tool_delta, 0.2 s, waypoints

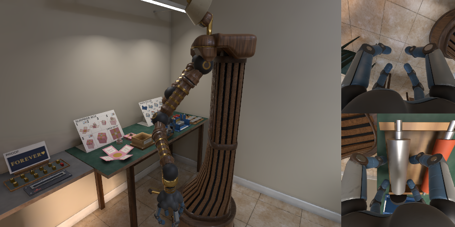R -39 775 1839, 0 100 0, -33 0 94, 89, tips 0 -54 179, 55 0 178, 0 54 178, -55 0 178. L -1 830 812, 0 100 0, -45 0 90, 59, tips 0 40 179, 39 0 179, 0 -39 179, -39 0 179. Base. Camera 826, 0 30 95, 100 0 0

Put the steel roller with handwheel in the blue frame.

R500500500500500500485t500510500i490500500m500491500r510500500 L500500500500500500501t500500500i501500500m500500500r500500500 B500501500
